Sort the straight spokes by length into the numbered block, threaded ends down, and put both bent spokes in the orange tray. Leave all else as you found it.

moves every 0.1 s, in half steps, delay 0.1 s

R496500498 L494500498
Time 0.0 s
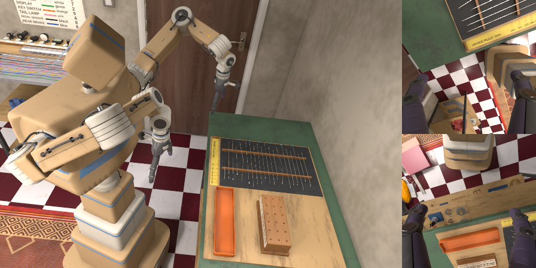C543 R479701419500600500539500592126t500426646i500574647e449613374 L538695517500600500460500408126t500575646i500426647e487611544

hold
L494498500
hold
hold
hold
R494500498
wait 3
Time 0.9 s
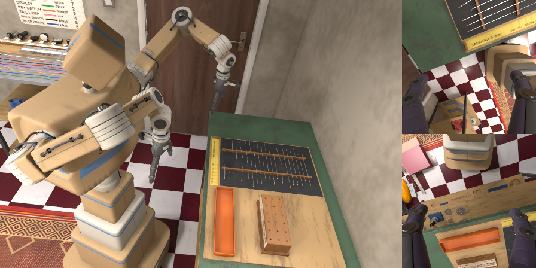C543 R479701419500600500539500592126t500426646i500574647e449613375 L538695517500600500461500408126t500575646i500426647e487611544

B500501502
B501502507
B502504514
B502506522
B503508530
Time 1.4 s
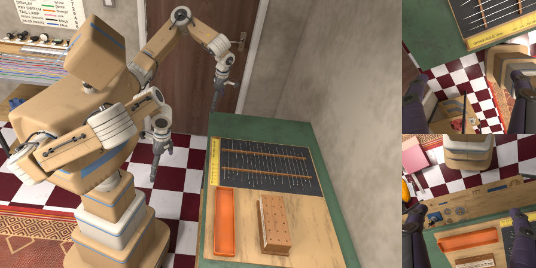C543 R481701423500600500535500594126t500426646i500574647e453613377 L536695523500600500464500407126t500575646i500426647e485611548

B504510537
B504513543
B505515550
B506516556
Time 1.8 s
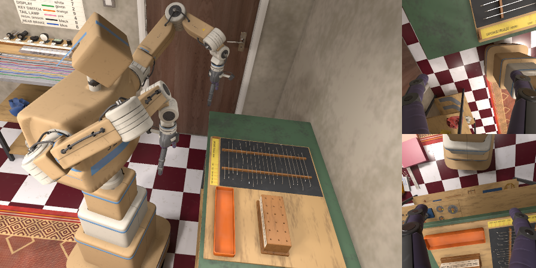C543 R486701436500600500524500597126t500426646i500574647e464613387 L529695541500600500476500403126t500575646i500426647e475611561

B506517561
B506520567
B506521571
B507522576
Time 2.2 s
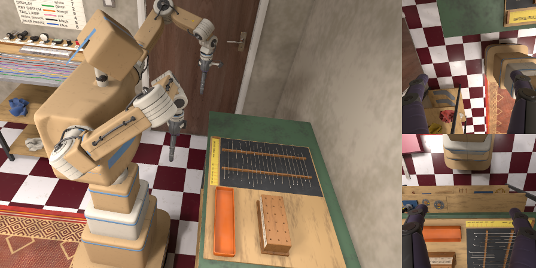C543 R491701453500600500508500600126t500426646i500574647e479613404 L516695564500600500491500400126t500575646i500426647e457611577

B507523581
B507524582
B508525585
B508526589
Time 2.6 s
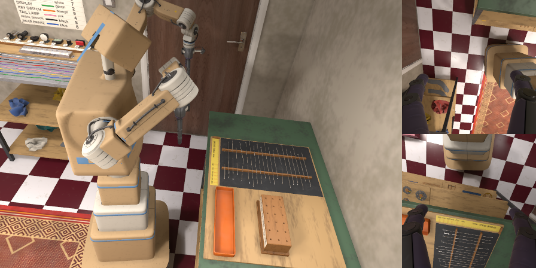C543 R493701479500600500484500599126t500426646i500574647e492613429 L491695593500600500515500401126t500575646i500426647e430611592

B508525588
B508525587
B508526589
B507526588
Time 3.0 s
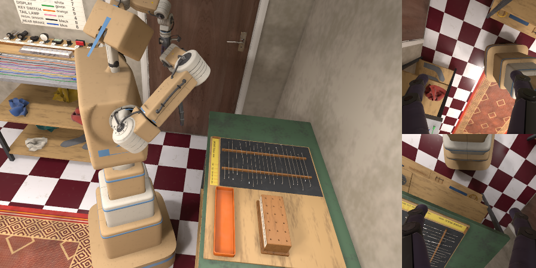C543 R487701511500600500457500590126t500426646i500574647e500613459 L453695619500600500542500409126t500575646i500426647e399611600

B507525587
B507524583
B508524583
B507523579
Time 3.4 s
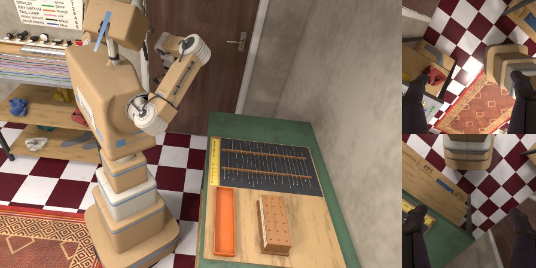C543 R474701535500600500436500577126t500426646i500574647e500613488 L415695633500600500563500422126t500575646i500426647e367611601

B507521574
B506520569
B506518564
B506517559
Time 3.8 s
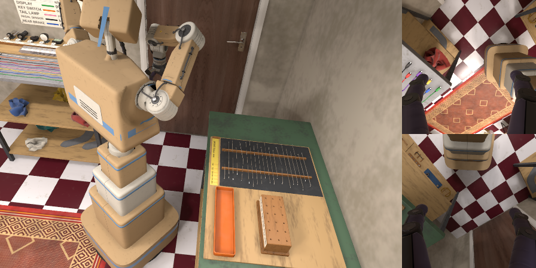C543 R461701551500600500424500565126t500426646i500574647e494613512 L386695636500600500576500435126t500575646i500426647e342611595

B505516554
B504513546
B504511540
B504509532
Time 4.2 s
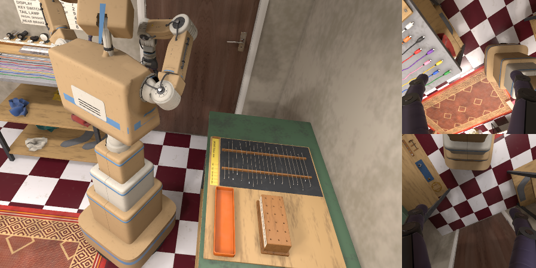C543 R448701563500600500414500552126t500426646i500574647e488613527 L359695635500600500585500448126t500575646i500426647e325611589

B503508526
B502505518
B501503510
hold
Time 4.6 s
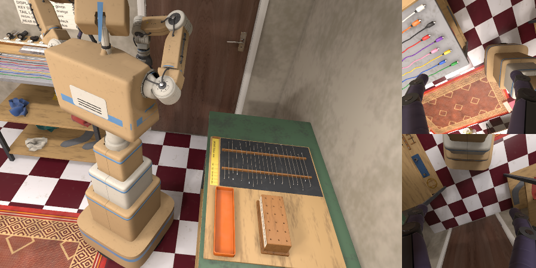C543 R442701567500600500411500546126t500426646i500574647e485613533 L350695634500600500588500453126t500575646i500426647e319611586

hold
hold
hold
hold
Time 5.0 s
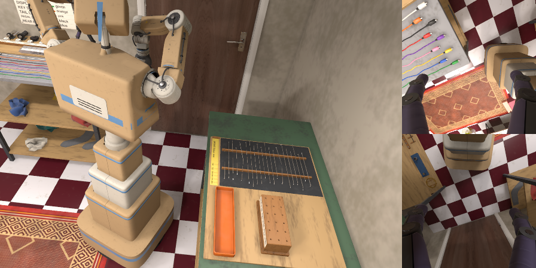C543 R443701567500600500411500546126t500426646i500574647e485613533 L350695633500600500588500453126t500575646i500426647e319611586

R510478495500494506500t500509500i500491500
R520452497501488512500t500512500i500488500
R528422494500482524500t500511500i500489500 L502498494
R526402492500478534500t500508499i500490499
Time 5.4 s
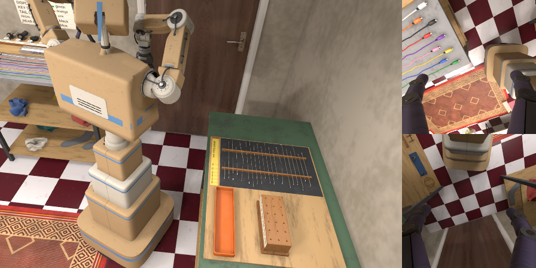C543 R445692567491600500409492540109t500437646i500562647e493609529 L350695634500600500588500453126t500575646i500426647e319611586

R519394491503476542500t500506500i500489500
R511392489503474548500t500505500i500489500
R507396486507474550500t500506500i500488500
R507398484509474550500t500507500i500489497e568514464
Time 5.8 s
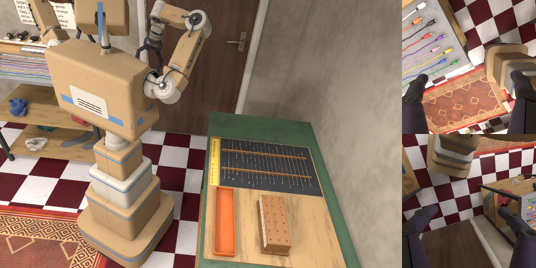C543 R448669566460592500411461522089t500444646i500550647e512608518 L350695633500600500588500453126t500575646i500426647e319611586

R511402481511474549500t500508500i500489492e562520466
R515400481513474551500t500508500i500488486 L500498494
R521402477517474551500t500508498i500488487
R528404472519474551500t500508494i500489491
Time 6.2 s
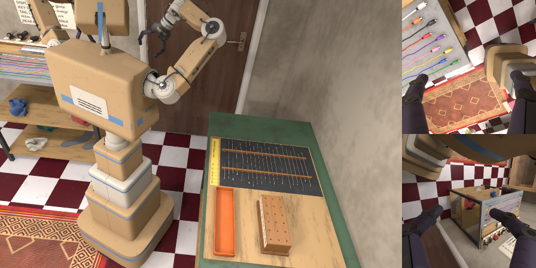C543 R450650563435576499424435504065t500453646i500535637e526613510 L350695633500600500588500453126t500575646i500426647e319611586

R534408468521474549500t500508491i500489496
R540412465525474548500t500510488i500491499
R544420461527474546500t500511489i500488500
R551424455529472546500t500509493i500489500
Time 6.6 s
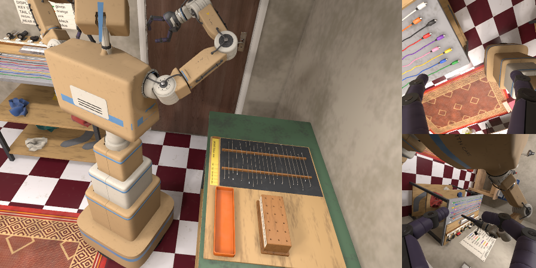C543 R457631558414550496452415479041t500465635i500523631e537623503 L350695633500600500588500453126t500575646i500426647e318611586

R553432450531472544500t500507497i500495500
R557438446535472542500t500505500i500495500
R554448440537470540500t500505500
R554454434539468538500t500509500
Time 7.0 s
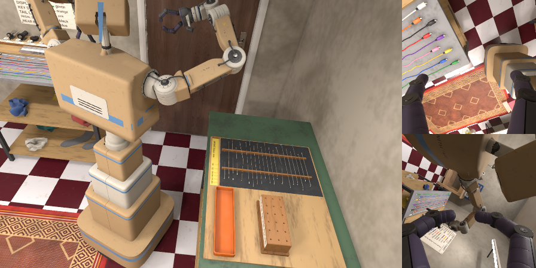C543 R470615546404523486488415448022t500475630i500514631e544635498 L350695633500600500588500453126t500575646i500426647e318611586

R551462429540468535500t500504499i500497498
R547468425542468533500t500508496i500488493
R541474421544468533500t500504500i500501500
R537478421546468531500t500504501i500503502
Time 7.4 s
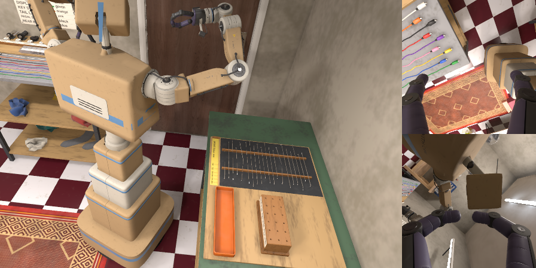C543 R481607532405507470518436425007t500484628i500507627e547647498 L350695633500600500588500453126t500575646i500426647e318611586

R537482417548468529500t500503502
R537486417546470529500t500502499i500496498
R539488415548472529500t500502500i500501500
R542492413550476529500
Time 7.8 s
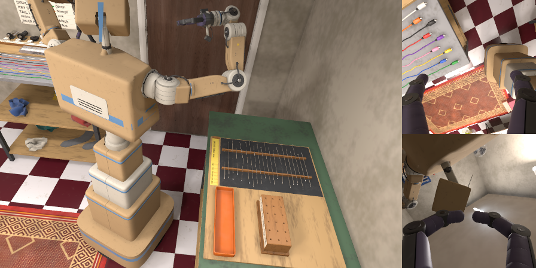C543 R488604517410502456541466415007t500486629i500510629e545658502 L350695633500600500588500453126t500575646i500426647e318611586

R544496413550480529500t500500501
R546502413550482531500
R546508413550484531500
R548512413552486531500
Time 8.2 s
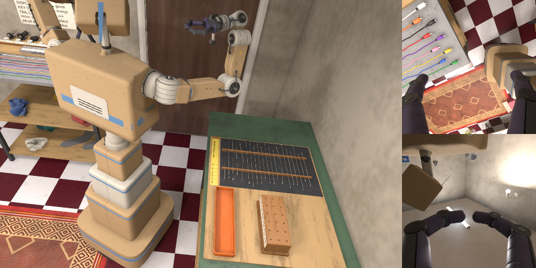C543 R498604500415502447553507415010t500486630i500513630e542666508 L350695633500600500588500453126t500575646i500426647e319611586

R549518415550488531500e474528534
R551524417550490531500e472520536
R551530419550492533500
R547534421550492533500
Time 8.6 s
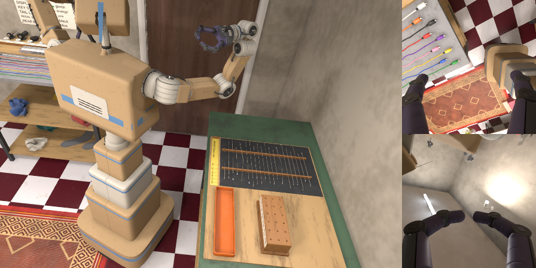C543 R509608484417504444550547428010t500486630i500513630e536670515 L350695633500600500588500453126t500575646i500426647e318611586

R547540421550492533500
R545544425550492533500
R545548427550490533500
R543552429550488533500
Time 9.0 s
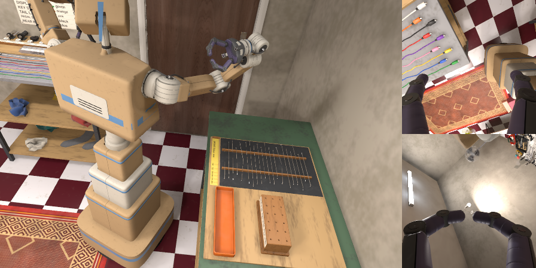C543 R520618467418504443534584457010t500486630i500513630e532666522 L351695633500600500588500453126t500575646i500426647e318611586

R542556435550486533500
R540560439552482533500
R540564443554480531500
R541566447554478529500
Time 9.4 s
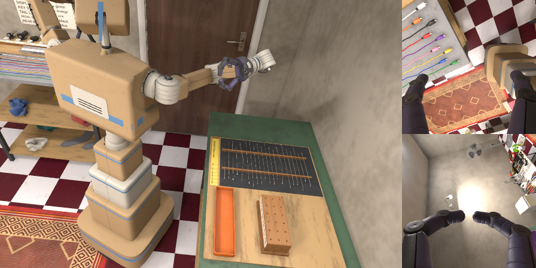C543 R527629456421505439517598488010t500486630i500513630e528656527 L351695633500600500588500453126t500575646i500426647e319611586

R541570453556476526500
R539570459556472522500
R540570465555470520500
R540572469555468518500
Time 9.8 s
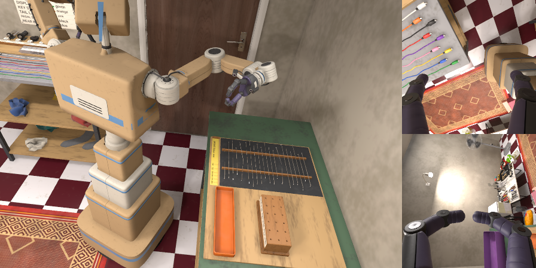C543 R537646446431518430493595532010t500486630i500513630e526640527 L351695633500600500588500453126t500575646i500426647e319611586

R538572475555466514500
R539574481557464512500
R537574490555464508500
R538576494555462506500
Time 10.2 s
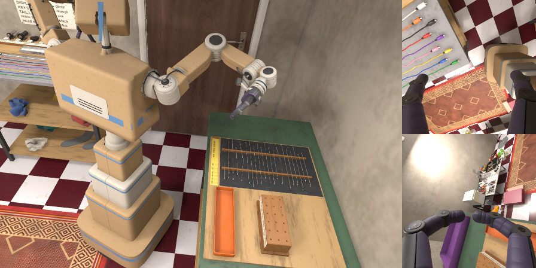C543 R545660443443537427475577558010t500486630i500513630e524624522 L350695633500600500588500453126t500575646i500426647e319611586

R534576498552460505500
R532578502554460504500
R529578508552458503500
R527578512550458501500
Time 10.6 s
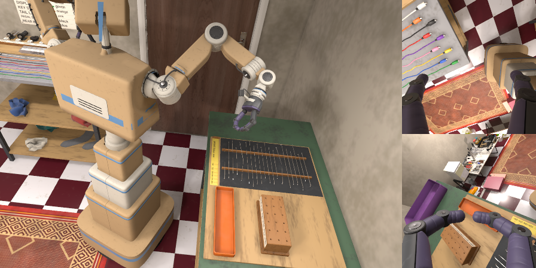C543 R552676443460561432453550573010t500486630i500513630e522611513 L350695633500600500588500453126t500575646i500426647e319611586

R521580517550458499500
R517580519548456499500
R514580523546454497500
R510582525544454495500
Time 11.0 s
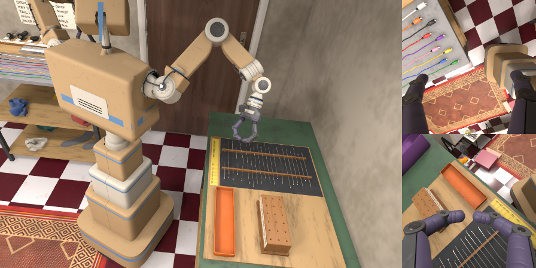C543 R557694448478582447431526568010t500486630i500513630e522605504 L350695633500600500588500453126t500575646i500426647e319611586

R506584528544452493500
R500584526540452491500
R496582526535452490500
R492584529533450488500e530514466
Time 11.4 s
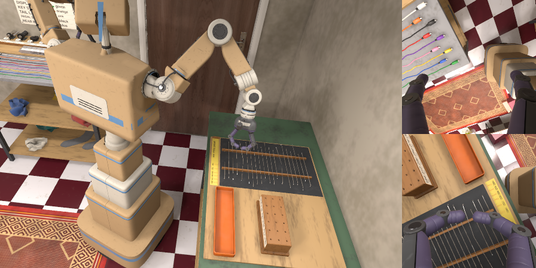C543 R559711455496595468412512546010t500486630i500513630e526604497 L350695633500600500588500453126t500575646i500426647e319611586

R492584531531450484500
R492580531529452484500
R490570529525460484500
R490554525519470485500
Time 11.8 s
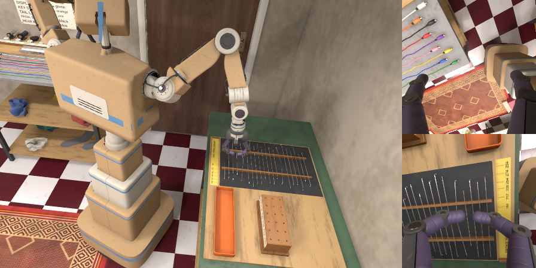C543 R558730463515599493402516514010t500486630i500513630e535610486 L351695633500600500588500453126t500575646i500426647e319611586

R493530512509484489500
R496510502
R498500496502498498500
hold
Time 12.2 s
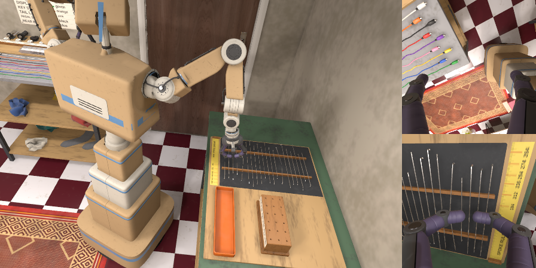C543 R558734466520598498402520507010t500486630i500513630e537613483 L351695633500600500588500453126t500575646i500426647e319611586

hold
R489512479
R481526459
R472540442500502498500e527540460
